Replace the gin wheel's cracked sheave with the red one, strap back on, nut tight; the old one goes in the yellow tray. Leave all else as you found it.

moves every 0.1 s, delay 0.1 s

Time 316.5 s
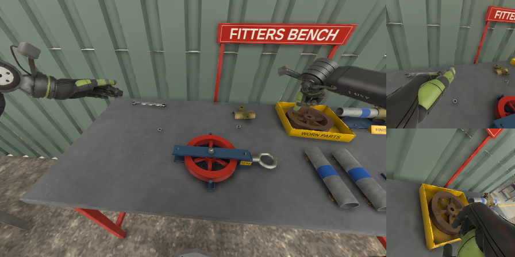C542 R609586375509599507574488567018t517524607i517570608m507544574r490540566l479539560e616537282 L431566348566575495492500400006t557410585i519390622m503388624r484381618l462388595e376573265 E493542

Lt468540493i500547498m503547454r506559445l514563461
Lt478528493i502521496l513528459
Lt489512497i501505499l505504481
Lt497503499i501504499m500500495l501501494
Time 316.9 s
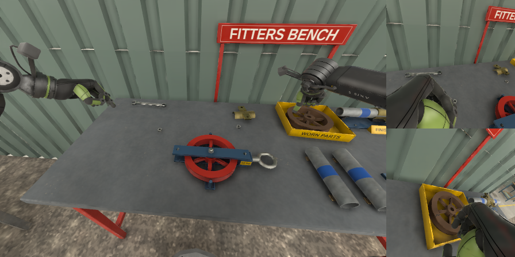C542 R609586375509599507574488567018t517524607i517570608m507544574r490540566l479539560e616537282 L431566348566575495492500400000t524454582i517450625m506456579r490460568l478461564e376573265 E493542

Lt498502499i500501500m500500496l500500497 B501501502
B503505509
Lt499501499 B507511520
Lt499500499 B511517532
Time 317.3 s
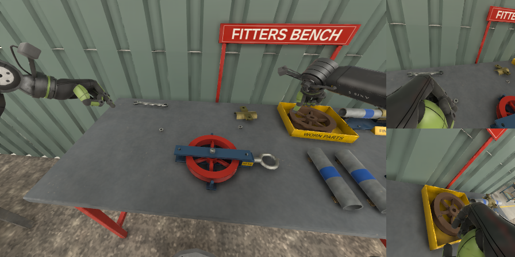C542 R608586375509599507574489567018t517524607i517570608m507544574r490540566l479539560e614537283 L430565348566575495492500400000t522456581i517453624m506456575r490460566l478461560e375573266 E493542

B515523543
B519529553
B521534562
B523538569
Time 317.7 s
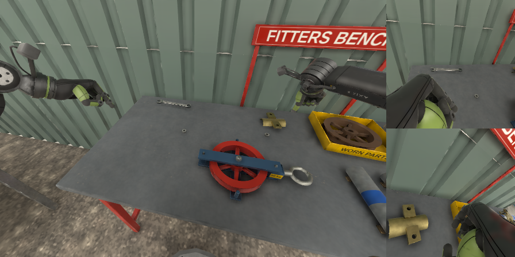C542 R608586375509599507574489567018t517524607i517570608m507544574r490540566l479539560e618536279 L430566348566575495492500400000t521456581i517453624m506456575r490460566l478461560e378573267 E493542

B524540573
B525542576
B525543578
B525543578
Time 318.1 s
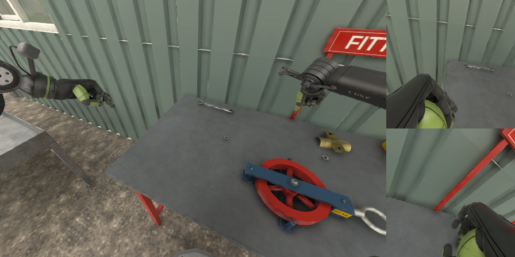C542 R608586374509599507574489567018t517524607i517570608m507544574r490540566l479539560e615537282 L430566348566575495492500400000t521456580i517453624m506456575r490460566l478461560e376573265 E493542

B525542576
B523539571
B521535565
B519531557
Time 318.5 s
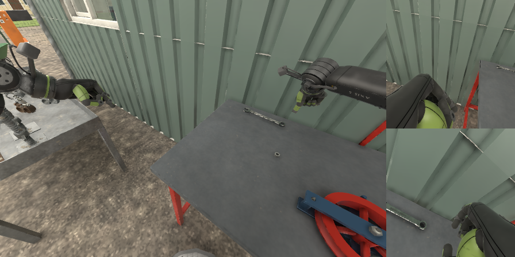C542 R609586374509599507574489567018t517524607i517570608m507544574r490540566l479539560e620537277 L431566347567574495492500400000t521456580i517453624m506456575r490460566l478461560e380572266 E493542

B516525547
B513520537
B509513526
B505507513
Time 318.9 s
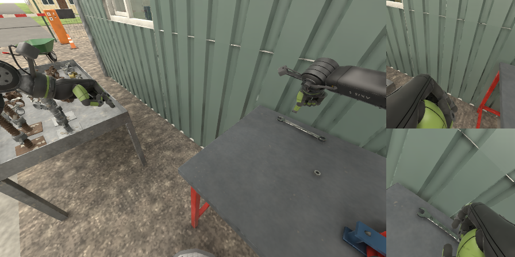C542 R609586374510599507574488566018t517524607i517570608m507544574r490540566l479539560e617537281 L431566347567574495492500400000t521456580i517453624m506456575r490460566l478461560e377573264 E493542

hold
hold
hold
hold
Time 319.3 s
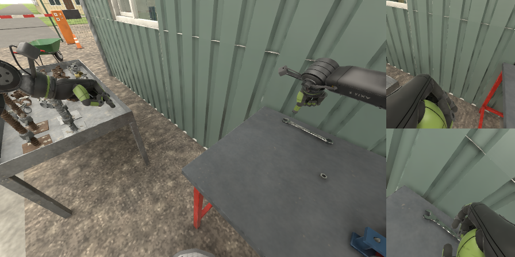C542 R609586374509599507574488566018t517524607i517570608m507544574r490540566l479539560e615537282 L431565348566575495492500400000t521456580i517453624m506456575r490460566l478461560e376573265 E493542

hold
hold
hold
hold
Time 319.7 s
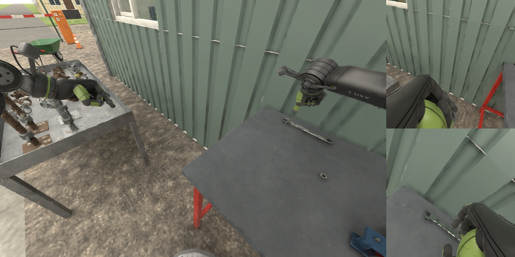C542 R609586375509599507574488567018t517524607i517570608m507544574r490540566l479539560e616537282 L431566348566575495492500400000t521456580i517453624m506456575r490460566l478461560e377573265 E493542

hold
hold
E492498
E469494
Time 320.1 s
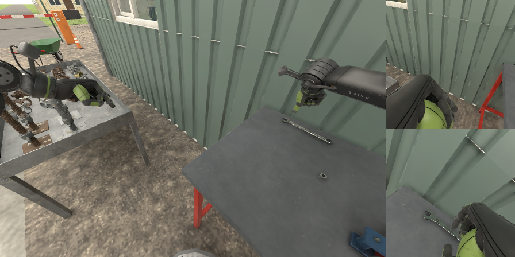C542 R608586375509599507574488567018t517524607i517570608m507544574r490540566l479539560e615537282 L430566348566575495492500400000t521456580i517453624m506456575r490460566l478461560e376573265 E493542

E436488
E404482
E382478
E377477
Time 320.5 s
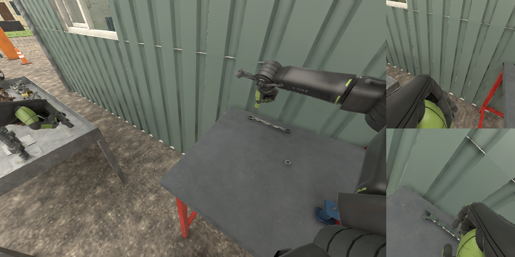C538 R552587403506599510547488588018t517524607i517570608m507544574r490540566l479539560e590538318 L394567317564575518526500404000t521456580i517453624m506456575r490460566l478461560e371574221 E473538

E389480
E417485
hold
hold
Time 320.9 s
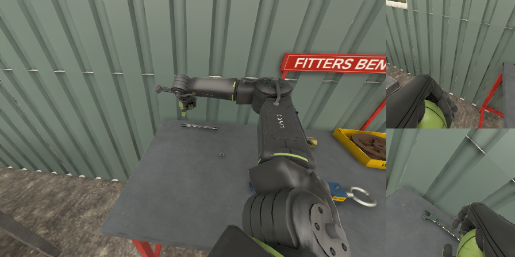C534 R479589410502599511509488599018t517524607i517570608m507544574r490540566l479539560e547540347 L367569269552575542562500422000t521456580i517453624m506456575r490460566l478461560e383576171 E450534

hold
hold
hold
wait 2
R504506507
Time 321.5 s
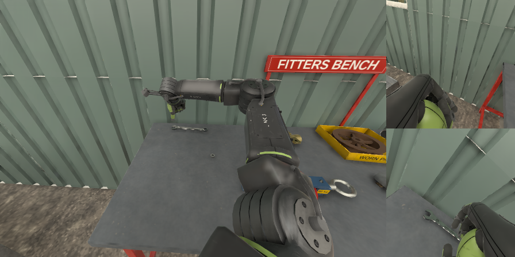C534 R474589409502599511506488599018t517524607i517570608m507544574r490540566l479539560e544540348 L366569265551575543564500423000t521456580i517453624m506456575r490460566l478461560e385576168 E449534

R508513515
R510518521
R511519523
R511519524501500501500
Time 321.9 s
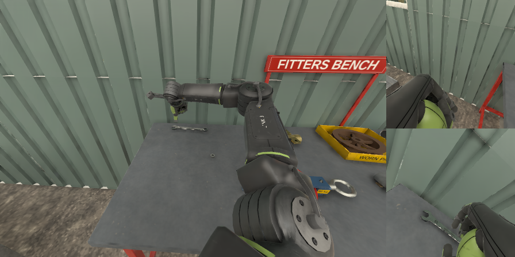C534 R478597417502599511506489599018t517524607i517570608m507544574r490540566l479539560e543543349 L366569265551575543564500423000t521456580i517453624m506456575r490460566l478461560e385576168 E449534

R511519524e497514503
R512520523
R512520523
R511519523501500501500
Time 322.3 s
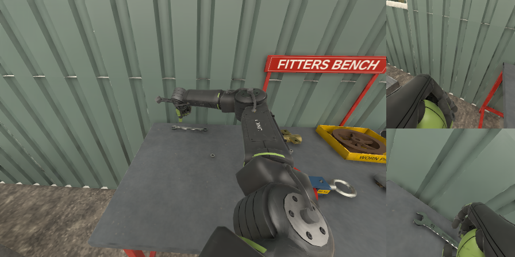C534 R482605427502599511506488599018t517524607i517570608m507544574r490540566l479539560e542547349 L366569265551575543564500423000t521456580i517453624m506456575r490460566l478461560e385576168 E449534

R510519523
R510517521
R509514518
R505508510
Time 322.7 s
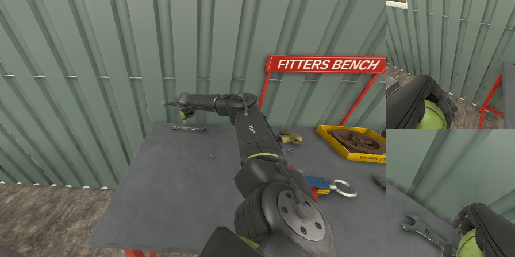C534 R487613437501599512506488599018t517524607i517570608m507544574r490540566l479539560e538551351 L366569265551575543564500423000t521456580i517453624m506456575r490460566l478461560e385576168 E449534

hold
hold
hold
hold
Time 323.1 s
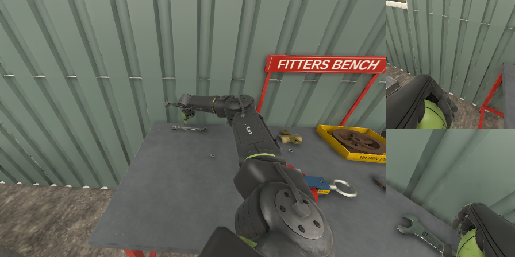C534 R488615438501599512506488599018t517524607i517570608m507544574r490540566l479539560e536553351 L366569265551575543564500423000t521456580i517453624m506456575r490460566l478461560e385576168 E449534

hold
R504508501500501500500
R507518502500503500500
R508523503500504500500
R506521503500504500500
